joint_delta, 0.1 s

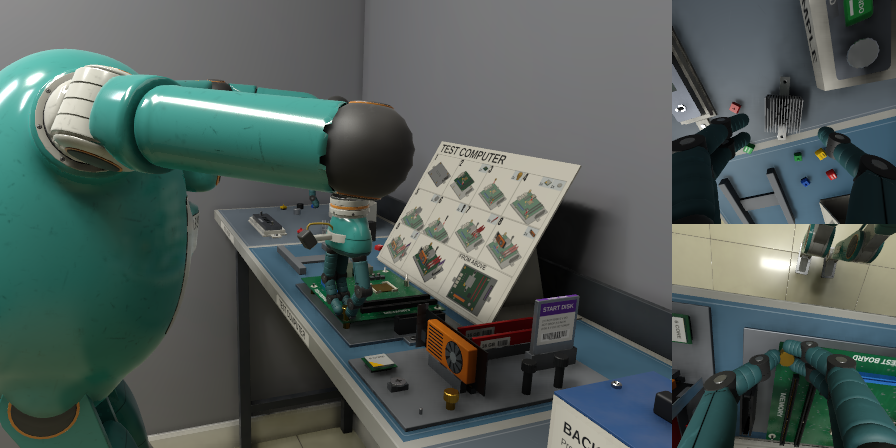R joints 76 67 -71 126 -97 84 155, 360 -192 893, 0 -1 -100, -19 98 -1, 4, tips 0 -12 145, 12 7 145, -12 12 146. L joints 83 68 -72 69 -86 86 0, 555 396 939, -1 1 -100, 94 -33 -1, 75, tips 0 47 145, 12 -46 146, -12 -46 147. Torso joints 476. Base. Camera 45 -966 1223, 35 91 -23, 94 -35 2

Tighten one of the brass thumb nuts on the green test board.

R502497501501501502507496t500503499i500498499m500497499 L499500500500500500500501t500500500i500501500m500500500 B500500500
